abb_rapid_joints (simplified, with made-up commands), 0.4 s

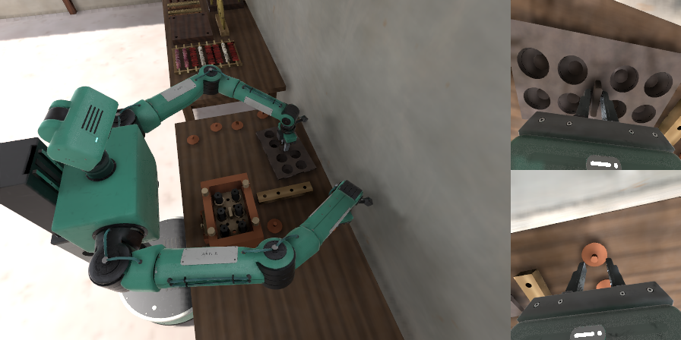R joints 94 15 -113 51 -73 76 -146, 778 -159 809, 0 0 -100, -1 -100 0, 39. L joints 89 36 -102 74 93 -77 43, 710 262 786, 0 0 -100, 10 -100 0, 20. Torso joints 524. Base. Camera 373 -503 1788, 13 55 -83, 97 -24 0
T_ROB_R: MoveAbsJ [94.2,15.4,-112.7,51.3,-73.3,75.8,-146.1], v10, fine, tool0;
T_ROB_R: g_MoveTo 38.9;
T_ROB_L: MoveAbsJ [89.3,35.6,-102.4,73.6,92.9,-77.2,43.4], v10, fine, tool0;
T_ROB_L: g_MoveTo 20.0;
Set_torso [524.4];
Set_base [0.0,0.0,0.0];

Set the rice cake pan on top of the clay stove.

T_ROB_R: MoveAbsJ [94.3,15.6,-112.7,51.6,-73.4,75.7,-146.0], v10, fine, tool0;
T_ROB_L: MoveAbsJ [90.0,35.9,-102.1,74.4,93.1,-78.0,43.8], v10, fine, tool0;
T_ROB_L: g_MoveTo 0.0;
Set_base [-0.1,0.0,0.0];
